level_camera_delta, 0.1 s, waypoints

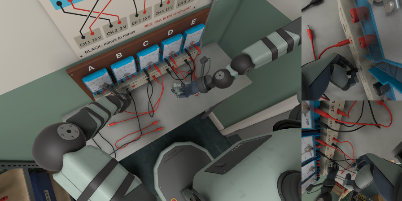R 80 589 290, -100 4 -4, 4 100 5, 11, tips 14 23 90, 14 57 91, 5 36 62, -8 34 55. L -113 702 334, 33 42 85, 36 -88 30, 1, tips 12 -29 91, 15 -47 94, 6 -38 52, -9 -36 47. Base. Camera 762, -1 93 38, 100 1 0

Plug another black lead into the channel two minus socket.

R500500501500499499499t499500500i500499500m500499499r500500499 L500498502502499500499t506482490i505520484m500500500r500500500 B500500500
